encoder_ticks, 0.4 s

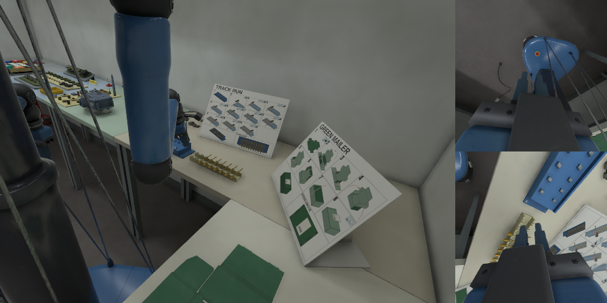R joints -9 -12 123 -15 -92 -97, 426 -219 98, 35 -20 -91, 92 26 30, 18. L joints 2 -42 143 0 -101 -2, 185 220 89, 0 0 -100, 0 -100 0, 17. Torso joints 719. Base. Camera -417 -417 547, 87 2 -49, 7 -99 9
1947,1914,3450,1882,998,939,18,2075,1574,3671,2048,898,2021,17,719,0,0,2048

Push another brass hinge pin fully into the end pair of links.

2037,1778,3476,1867,1193,439,18,2075,1575,3671,2048,897,2021,17,719,0,0,2048
